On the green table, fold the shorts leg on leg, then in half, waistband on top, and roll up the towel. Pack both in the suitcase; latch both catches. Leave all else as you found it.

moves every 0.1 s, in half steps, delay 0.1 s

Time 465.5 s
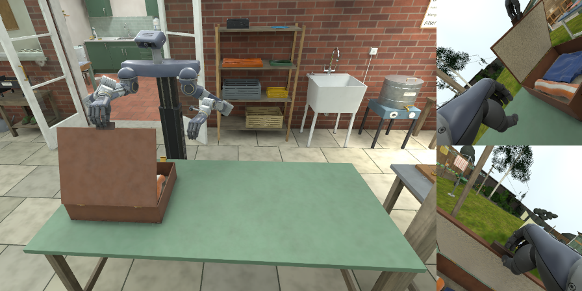C531 R369618496507587452504451413014t515534623i521562624m504564625r488561622l472563609e312627587 L461665545486588455543546577030t515476624i521430625m504431625r488430621l473428609e511665651

R503538567488500501500t501507498
R504544569488500501500t500507498i500497500m500498500
R504550569488500501500t500507498i500497500m500498500r500499500l500499500e473554533
R506554568486500501500t500508498i500495499m500498500l500499500e476556536
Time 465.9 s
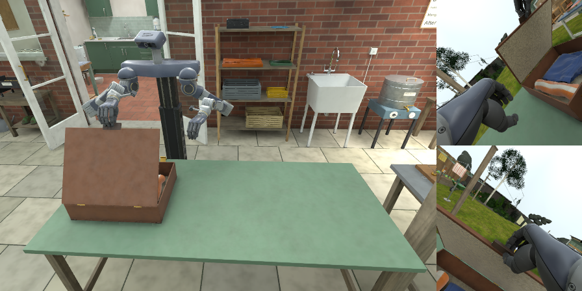C531 R370627511506582443504443418006t516539622i521559624m504561624r488560622l472562609e304639594 L461665545487588455543546577030t515476624i521430625m504431625r488430621l473428609e511665651

R503560567486500503500m500498500r500498500l500498500e481564541
R502564563486500503500t501505499i500496499r500498500e486568546
R503570559484500502500t500502500i500497500r500498500l500498500e490574556
R503574557484500502500t500499500i500499500m500501500e495578565
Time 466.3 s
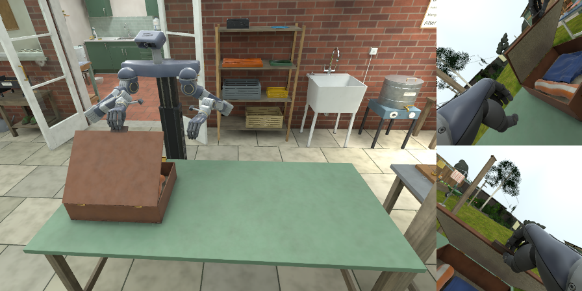C531 R371639525506575434504434425005t516539622i521559624m504559624r488558622l472560609e300652603 L461665545487588455543546577030t515476624i521430625m504431625r488430621l473428609e511665651

R502576553486500501500t500499501i500500501m500502501e498576572
R503576547486500503500t500498501i500502501e502570578
R502576545488500503500e502560580
R501576541492500502500t499497500i500503500m500501500r500506500l500506500e502548578
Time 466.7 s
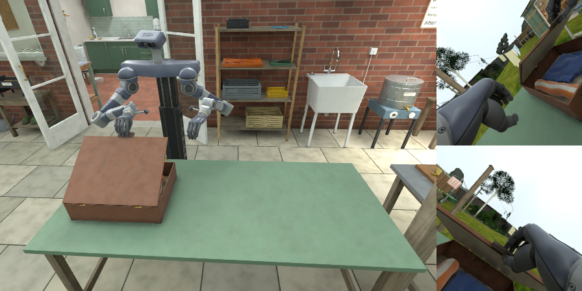C531 R372655537505567426505425434010t516535624i521559625m504561625r488557622l472559609e299669619 L461665545487588455543546577030t515476624i521430625m504431625r488430621l473428609e511665651

R502576534492500502500t499498500e502538571
R503576530492500502500i500502500e500526562
R502572526494500501500e497514548
R501568522494500501500
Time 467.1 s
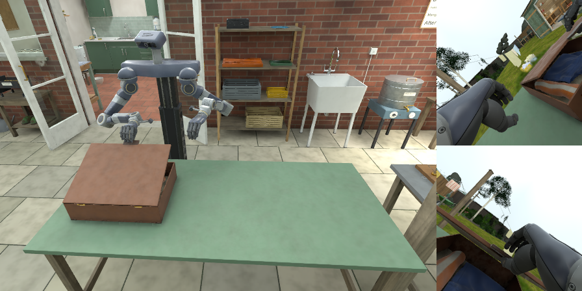C531 R373671545504561421505421439018t515529625i521561625m504561625r488562622l472564609e299678635 L461665545486588455543546577030t515476624i521430625m504431625r488430621l473428609e511665651

R500564518494498501500t499504499
R499558515496498501500
R499552513496500501500t500505498
R498548511496500501500
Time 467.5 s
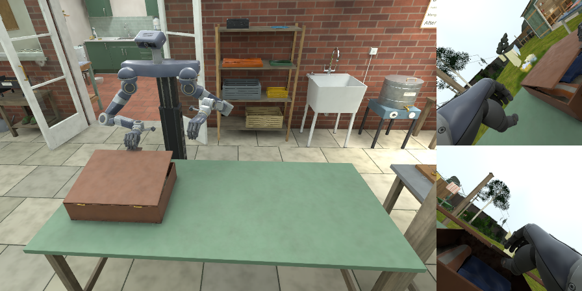C531 R373685549505558418506418443018t515529625i521562625m504562625r488563622l472565609e298679641 L461665545487588455543546577030t515476624i521430625m504431625r488430621l473428609e511665651

R499544506496500501500t500505499
R499540506496500501500
R499538506
R499534504498500500500t500505499
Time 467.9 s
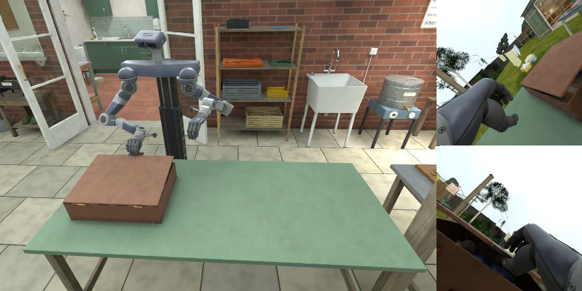C531 R373695550505555416506416446016t515531624i521562625m504562625r488563622l472565609e299680642 L461665545487588455543546577030t515476624i521430625m504431625r488430621l473428609e511665651

R499528502
R499522502498500500500
R499518502
R499514502
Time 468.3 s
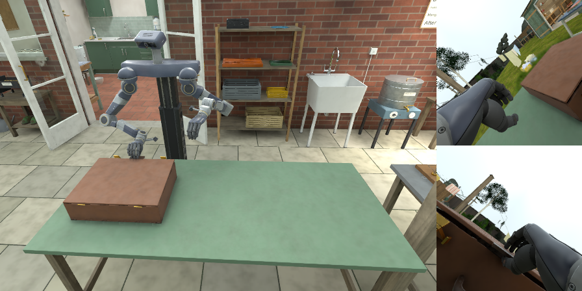C531 R373702550504553416507415447015t515532624i521562625m504562625r488563622l472565609e300680641 L461665545487588455543546577030t515476624i521430625m504431625r488430621l473428609e511665651

R499508502498500500500t500504500
R498506500
hold
R500500502t500501500
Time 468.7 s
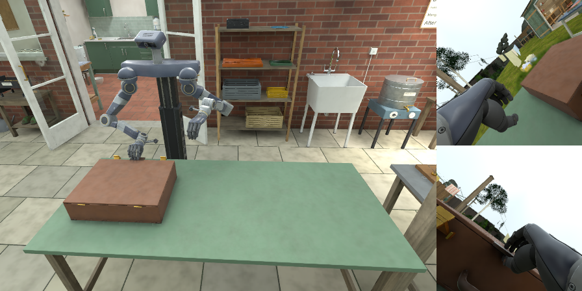C531 R373705550504552415507415448013t515534624i521562625m504562625r488563622l472565609e300681641 L461665545487588455543546577030t515476624i521430625m504431625r488430621l473428609e511665651

hold
Rt500499500
hold
Rt500499500
R500500500t500499500
Rt500498500
R500500500i500499500
hold
R500500502
hold
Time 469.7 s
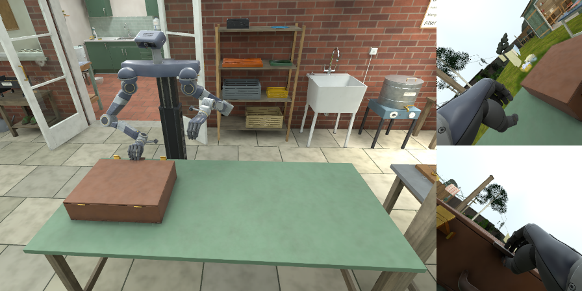C531 R373705550504552415507415448015t515532624i521562625m504562625r488563622l472565609e301681641 L461665545487588455543546577030t515476624i521430625m504431625r488430621l473428609e511665651

R500500500
R501500498 B498499500
R503500495 B497498500
R504500493 B495497500
R506500488 B494496501
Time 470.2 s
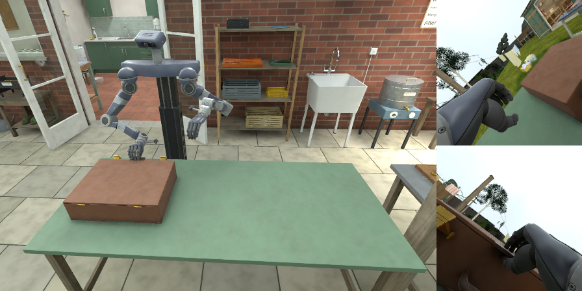C531 R374705550504553415507415448015t515532624i521562625m504562625r488563622l472565609e301681641 L461665546487588455543546577030t515476624i521430625m504431625r488430621l473428609e511665652

R507500486 B493495501
R509500484m499500501 B492494501
R510500481i501499500 B490493500
R510500479500502500500 B489493500
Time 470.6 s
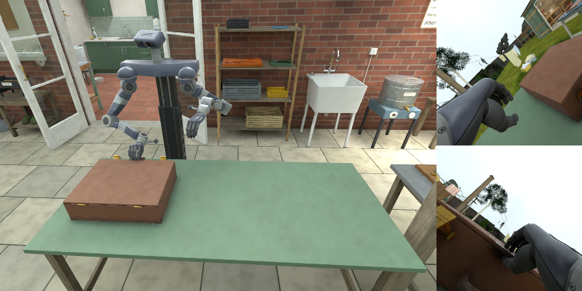C531 R374705550505553415507415448016t515532624i521562625m504562625r488563622l472565609e302683643 L459665550487588455543546578030t515476624i521430625m504431625r488430621l473428609e509665655

R510498479 B489492501
R511500477i500499500 B489492501
R513500474 B488492501
R513500474m501499499 B487491501
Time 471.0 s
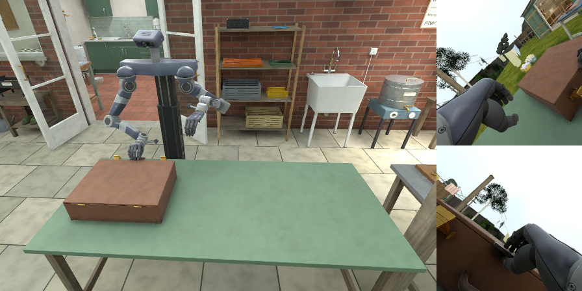C531 R374705550504553415507415448016t515532624i522562626m503562626r488563622l472565609e303685647 L456665555487588455543546578030t515476624i521430625m504431625r488430621l473428609e506665661

R514500474i499499499 B487491501
R513498474 B487491501
R513500474 B487491501
R513500474i500498500 B487491501
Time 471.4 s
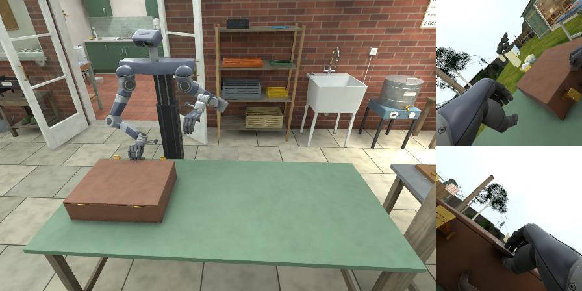C531 R374705550504553415507415448016t515532624i521562625m504562625r488563622l472565609e305687649 L454665561487588455543546578030t515476624i521430625m504431625r488430621l473428609e503665667

R513500476i500498500 B488492500
R511498477 B488492500
R511498477 B489492501
R510500479 B490493501
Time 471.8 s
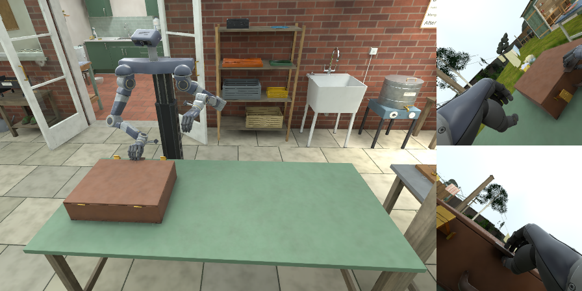C531 R374705549504553415507415448016t515532624i521562626m504562625r488563622l472565609e305687651 L450665568487588455542546578030t515476624i521430625m504431625r488430621l473428609e499665673

R508500482 B491494501
R507500484 B492494500
R507500488 B493495500
R504500489 B494496500
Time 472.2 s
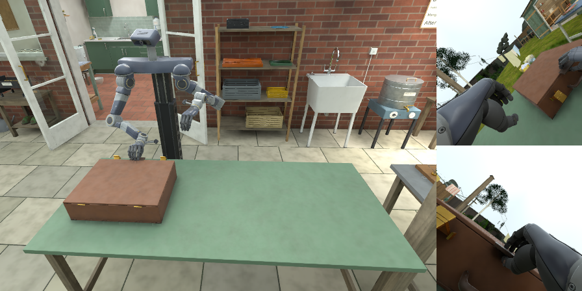C531 R374705550505553415507415448016t515531624i521562626m504562625r488563622l472565609e305687651 L448665572487588455542546578030t515476624i521430625m504431625r488430621l473428609e497665678

R503500493m499500500 B496497501
R501500496 B498498501
hold
R500500500
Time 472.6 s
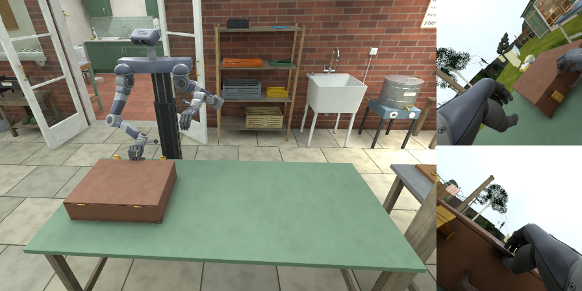C531 R374705549505553415507415448016t515531624i521562625m503562625r488563622l472565609e305686650 L447665574487588455542546578030t515476624i521430625m504431625r488430621l473428609e496665680

hold
hold
R499498502t501501500m501500500r500495500l500496500 L495502503498500500500t500501500i500499500m500499500r500498500l500499500
Rt501508498i500496499m501498499r500494500l500494500 L490506502t500503500i500498500m500497500r500497500l500498500
L486510501497500503500
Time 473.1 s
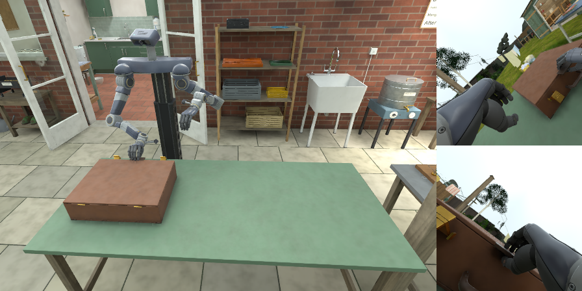C531 R374705549505553415507415448016t515531624i521562625m504562625r488562622l472564609e305686650 L447665574487588454542547578030t515476624i521430625m504431625r488430621l473428609e495666680

L480516501493500506500t500503500i500497500m500497500r500497500l500497500
Ri500496499r500498499 L476522502491502506500
Rt500505499r500497499 L471526501490502509500t500502500i500497500m500498500r500497500l500497500
L467532499488500509500m500498500
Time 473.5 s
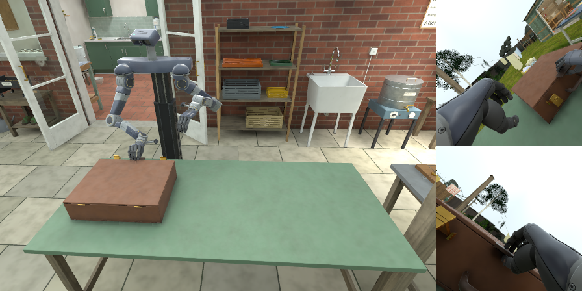C531 R374705550505553415507415448013t515533624i521561625m504561625r488558622l472559609e305686650 L443669573484585450541552575037t515479624i521427625m504427625r488426621l473425609e490671682

L463534500488500509500t500503500i500498500m500497500r500498500l500497500
L461534499486502511500m500498500e491502523
L461538499486502511500t500503500i500497500m500498500r500498500l500498500e531466517
L463544500486500511500i500498500e533466509
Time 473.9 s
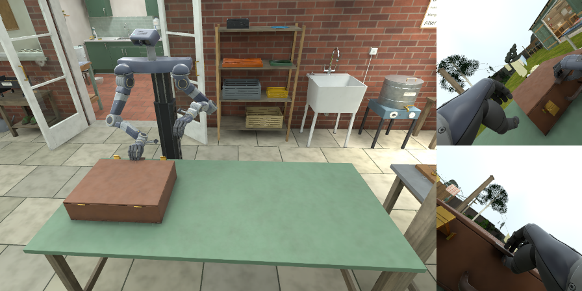C531 R374705550505553415507415448013t515533624i521561625m504561625r487558622l472559609e305686650 L435676572477578442537562569042t515482624i521425625m504424625r488424621l473422609e483677688

L461542499484502512500t500503500i500497500m500497500r500497500l500498500e515486501
L458542497484502512500m500498500e501500494
L460542497484500510500t501503500i500497500m500497500r500497500l500497500e499504488
L464540496484500510500i500498500e501506479
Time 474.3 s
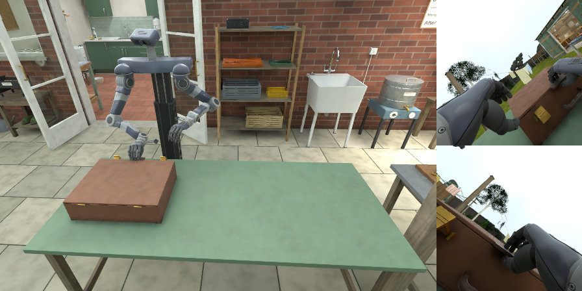C531 R374705550505553415507415448013t515533624i521561625m504561624r487557622l472559609e305686650 L426686571470569434531572561048t514484624i521422625m504422625r488421621l473420609e487673689

L468538495486502509500t500503500i500497500m500497500r500497500l500497500e502506475
L470536497488502509500t500502500m500498500e499508471
L474534496488500509500i500499500e498508472
L478534495487500507500
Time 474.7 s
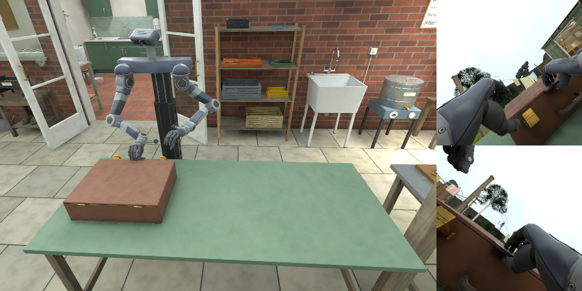C531 R374705550505553415507415448013t515533624i521561625m504561624r487557622l472559609e305686650 L418694570464559427526581553053t515487624i521419625m504419625r488418621l473416609e487674684

L480536494487500507500
L482538492487500507500
L481538490487500505500
L483534490487500505500
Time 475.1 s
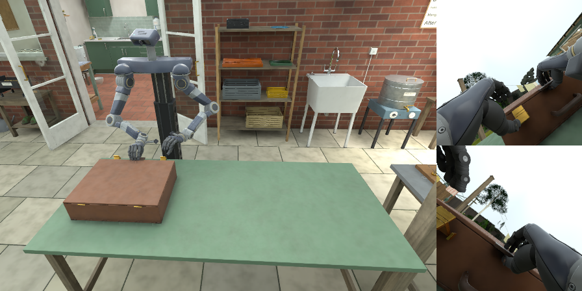C531 R374705550505553415507415448013t515533624i521561625m504561624r487557622l472559609e305686650 L414702568461549422521587544054t515488624i521419625m504419625r488418621l473416609e485677677

L485528489489500505500
L489518486493500504500
L494510483
L497502476
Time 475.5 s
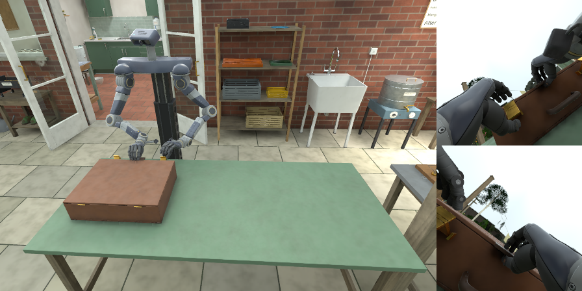C531 R374705550505553415507415448013t515533624i521561625m504561624r487557622l472559609e305686650 L411708565459541418518591537054t515488624i521419625m504419625r488418621l473416609e480681671

L498498472
L497498476
L498498482
L498498490
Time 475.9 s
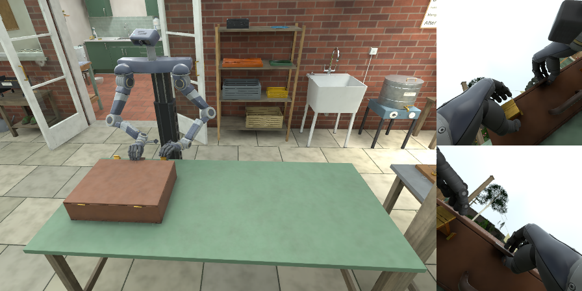C531 R374705550505553415507415448013t515533624i521561625m504561624r487557622l472559609e305686650 L410709559459541418518591537054t515488624i521419625m504419625r488418621l473416609e479682666

L500498498
hold
Rt499505499m500500501r501497499
hold
L498494499
L499490494
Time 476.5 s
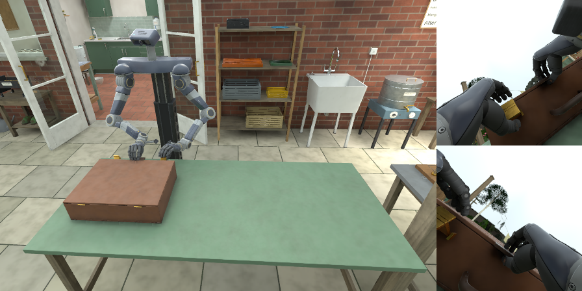C531 R374705550505552415507415448013t515533624i521561625m504561625r488557622l472559609e305686650 L410709557460541418518591537054t515488624i521419625m504419625r488418621l473416609e478682665

R498502500 L498486492
L498484492
L499484494
L499486494
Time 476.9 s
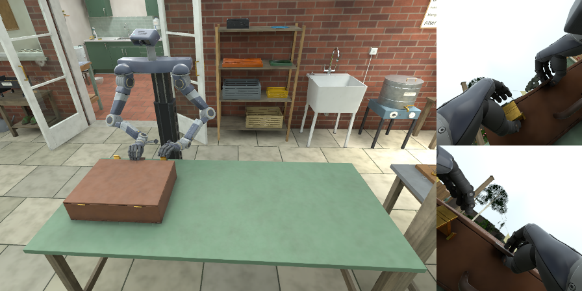C531 R374705550505552415507415448013t515533624i521561625m504561625r488557622l472559609e305686650 L410706555460541418518591537055t515489624i521419625m504419625r488418621l473416609e478682664

L499484494t500498500
L498484492
L500484490
L500482490t500498500
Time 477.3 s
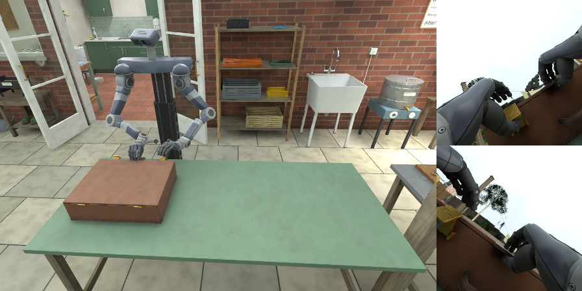C531 R374705550505552415507415448013t515533624i521561625m504561625r488557622l472559609e305686650 L410703554459541418518591537055t515489624i521419625m504419625r488418621l473416609e478682664

L498482490
L498486490t499497500
L498488490
L498490492
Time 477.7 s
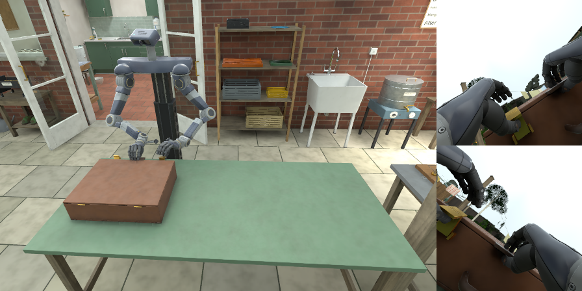C531 R374705550505552415507415448013t515533624i521561625m504561625r488557622l472559609e305686650 L410700551459541418518591537055t515488624i521419625m504419625r488418621l473416609e478682662

L499492494
L499492494
L499494496
L499494496
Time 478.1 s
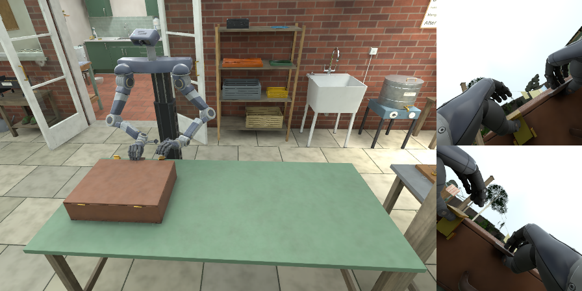C531 R374705550505552415507415448013t515533624i521561625m504561625r488557622l472559609e305686650 L409698549459541418518591537054t515488624i521419625m504419625r488418621l473416609e478682661

L499494496
Rm500499499 L499496496
hold
Lt499495500
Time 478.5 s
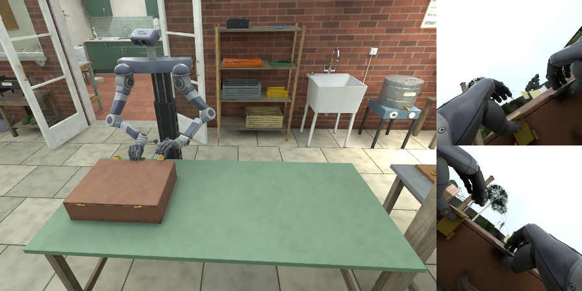C531 R374705549505552415507415448013t515534624i521561625m504561625r488557622l472559609e305686650 L409697548460541418518591537056t515490624i521419625m504419625r488418621l473416609e478682660

Lt499494500
hold
L498498500t499493500
L498498499
L497498497
Ri499494498m500497499l500499500 L497500497t498492500
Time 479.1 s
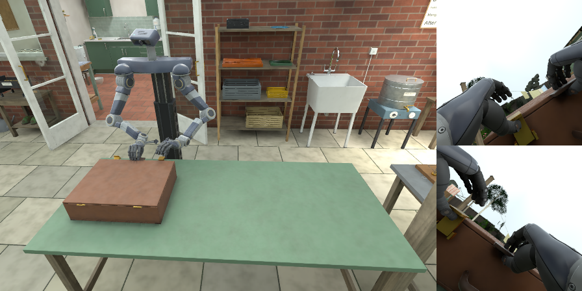C531 R374705549505552415507415448012t515534624i521561626m504561625r488558622l472559609e305686650 L410697548460541418518591537056t515490625i521419625m504419625r488418621l473416609e478682660

L497500495
Rt499505498 L499500494t498492499
Rt499507498i500494498 L498500492
Rt499507498i500493498r500496498 Lt498491499
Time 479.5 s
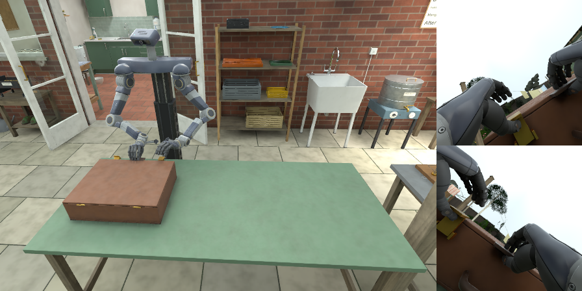C531 R374705549505552415507415448011t515535624i520561625m504560625r488557622l472558609e305686650 L409698548459542419518591538056t515490625i521419625m504419625r488418621l473416609e478682660

Rt500507498m500497499
Rt500508498i500492498
Rt500509497i500491497m500496499 Lt498490500
Rt500510497
Rt500512497i499490497 Lt498489500
Rt500513496m500496498 Lt498489499
L498500499t498489499
Rt500511496i500491497r500497499l500499500 L499498502t498489499
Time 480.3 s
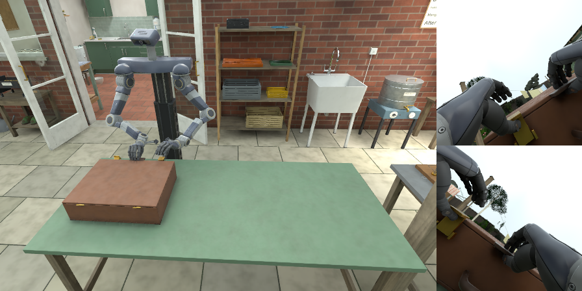C531 R374705549505552415507415448009t515536624i520560625m504560625r488557622l472558609e306686650 L410698547460542419518591538055t515489625i521419625m504419625r488418621l473416609e478682659

R499500502t500503499i500497499m500498500r500499500 L499496502496500501500
Rt500499500i500501500m500501500r500501500l500501500
Rt500497500i500502500m500503500r500502500l500503500
Rt500496500i500503500m500504500r500504500l500505500
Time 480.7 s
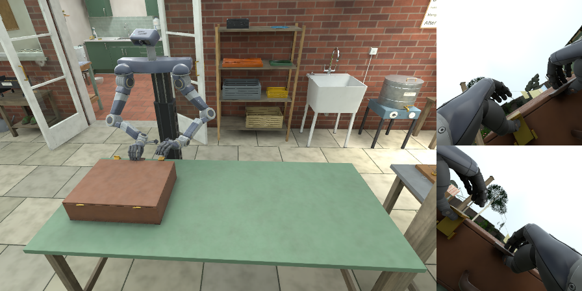C531 R374705549505552415507415448011t515535624i521561626m504561625r487558622l472558609e305686650 L409698548460541418518591537054t515487624i521419625m504419625r488418621l473416609e478682660

Ri500503500
Rl500503500
Ri500502500 Lt499491499
Rt500497501i500502500m500502500r500506500l500506500
R499496506l500507500
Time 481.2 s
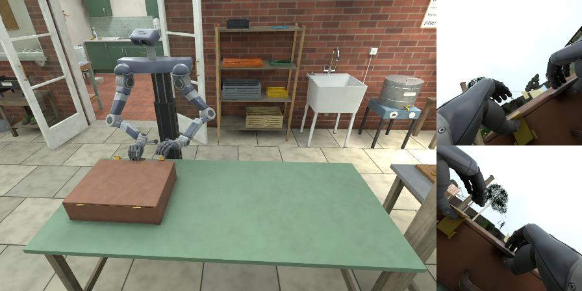C531 R374705549505553415507415448018t515532624i521565626m504564625r487561622l472562609e305686650 L409698548460541418518591537054t515487624i521419625m504419625r488418621l473416609e478682660

R499496513t500497501
R499498523
R501498531t501498500
R501498531
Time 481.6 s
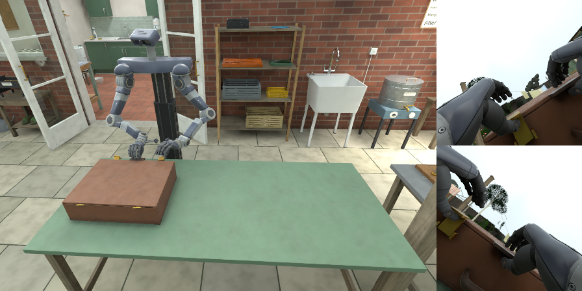C531 R374705552505553415507415448023t514529625i521566626m504566625r487567622l472569609e305687653 L409698548460541418518591537053t515487624i521419625m504419625r488418621l473416609e478682660

R500496525t500501500i500498500m500499500r500498500l500498500 Lt500492499
R499488513504496499500
R499480502508492500500t500503500i500497500m500497500r500497500l501496500
R497466497513486501500t500505499i500497499m500499500
